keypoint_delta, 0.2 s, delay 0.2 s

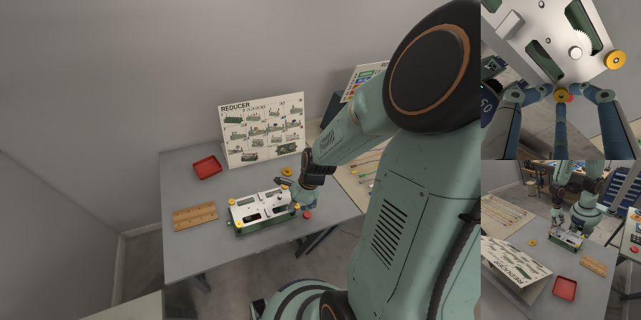R 209 627 320, 0 100 -1, 77 0 64, 30, tips 0 -23 147, 20 11 146, -20 12 146. Base. Camera 715, 0 76 65, 100 0 0

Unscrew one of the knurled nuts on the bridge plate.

R500500500490500545510500455t500501499i500500500m501500500 B500500500
